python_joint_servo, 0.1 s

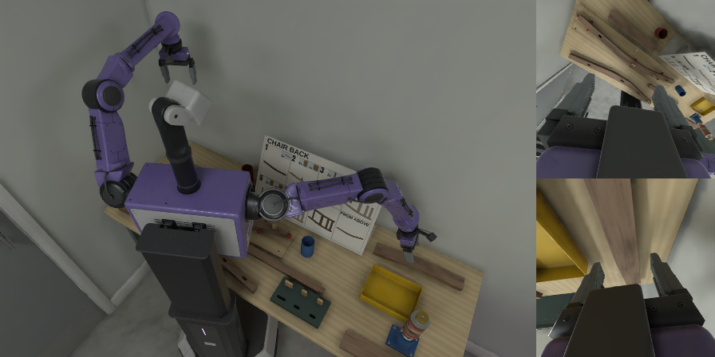R joints 129 71 -29 70 115 28 81, 217 -782 94, -13 -35 -93, 94 -35 0, 75. L joints 155 8 27 64 22 -118 60, 528 168 626, 0 0 -100, 0 -100 0, 94. Torso joints 825. Base. Camera -565 -343 1381, 64 11 -76, 14 -99 -3
right.servo_j([2.253, 1.235, -0.512, 1.219, 2.006, 0.497, 1.407])
right.gripper.move(0.075)
left.servo_j([2.707, 0.137, 0.465, 1.118, 0.391, -2.063, 1.045])
left.gripper.move(0.094)
torso.move(0.825)
base.move(0.000, 0.000, 0.000)

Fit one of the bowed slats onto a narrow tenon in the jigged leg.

right.servo_j([2.250, 1.235, -0.511, 1.218, 2.006, 0.497, 1.412])
